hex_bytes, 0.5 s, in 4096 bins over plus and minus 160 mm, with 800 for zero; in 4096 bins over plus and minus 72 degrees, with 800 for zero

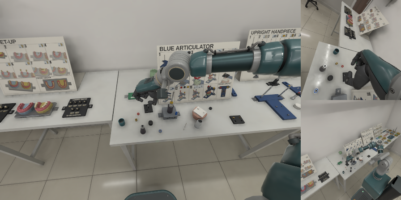R -21 396 329, 0 100 0, -94 0 34, 11, tips 17 28 106, 17 65 108, 7 43 74, -10 40 66, -22 39 59. Base. Head -6 49. Camera 520, 0 75 66, 100 0 0

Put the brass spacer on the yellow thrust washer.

9479F9B8A7FD8007DBE2D800800800800800800800800800800800800800800800800800800800800
